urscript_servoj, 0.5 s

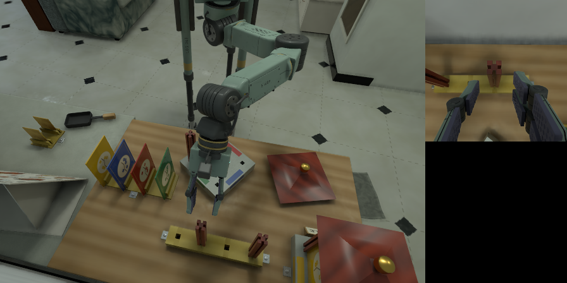R joints -32 101 83 81 97 70 -33, 923 -143 206, 52 -19 -83, -33 -94 1, 46. Torso joints 619. Base. Camera 1129 -158 724, -60 9 -79, 13 99 2
servoj([-0.5569, 1.7706, 1.4526, 1.4166, 1.6955, 1.2140, -0.5833])
rq_move(157)
set_torso([0.619])
set_base([0.000, 0.000, 0.0000])

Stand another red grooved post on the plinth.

servoj([-0.5428, 1.7547, 1.4733, 1.3995, 1.7193, 1.1929, -0.5856])
